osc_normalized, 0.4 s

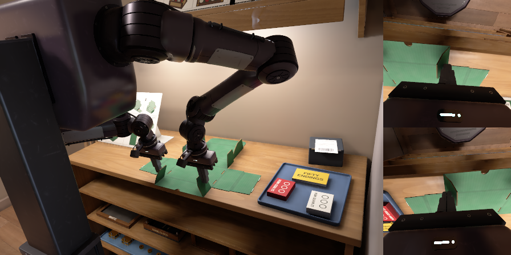R 346 -159 854, 21 -1 -98, 2 100 0, 0. L 352 52 853, 21 -1 -98, 3 100 0, 0. Base. Camera -371 -579 1368, 79 50 -35, 49 -86 -12

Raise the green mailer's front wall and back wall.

[-0.276, -0.113, -0.035, 0.110, 0.000, 0.013, 0.91, 0.230, 0.024, 0.183, 0.005, -0.121, -0.003, 1.00, 0.000, 0.000, 0.000]
